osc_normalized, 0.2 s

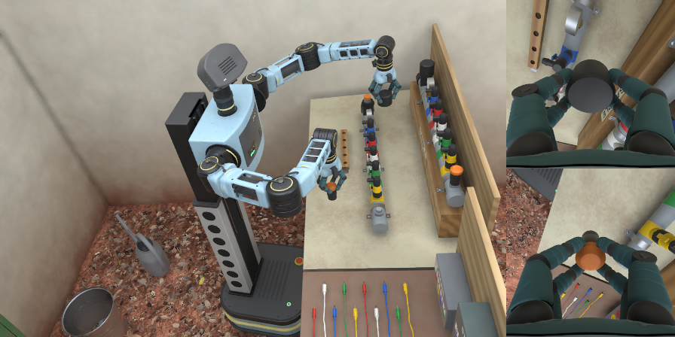R 387 -39 210, 0 0 -100, 78 63 0, 13, tips 19 -14 130, 19 15 131, -19 14 130, -19 -15 130. L 535 430 259, 0 0 -100, 85 53 0, 40, tips 19 28 131, 19 -28 131, -19 -28 131, -19 28 131. Base. Camera 657 -1132 1380, -33 66 -67, 94 27 -20

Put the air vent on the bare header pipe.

[0.000, 0.000, 0.193, 0.000, 0.000, 0.000, 1.00, 0.000, 0.000, 0.000, 0.000, 0.000, 0.000, 0.000, 0.000, 0.000, 0.000, 0.000, 0.000, -0.082, 0.141, -0.038, -0.006, -0.003, 0.513, 0.56, 0.000, 0.000, 0.000, 0.000, 0.000, 0.000, 0.000, 0.000, 0.000, 0.000, 0.000, 0.000, 0.000, 0.000, 0.000]
